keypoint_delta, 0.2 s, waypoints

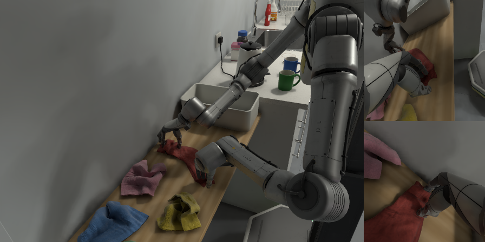R -94 797 1043, -1 100 0, -95 -1 31, 60, tips 13 20 137, 24 91 139, 6 102 136, -11 105 132. L 50 787 795, -1 100 0, 15 0 -99, 34, tips 14 -26 134, 25 -76 136, 7 -76 136, -11 -77 131. Camera 818, -3 54 84, 100 6 0

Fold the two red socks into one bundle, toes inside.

R500504501518500494485501505t496487499i501508497m500502500r500497500 L500500500500500496499500505t499500500i500500500m500500500r500500500
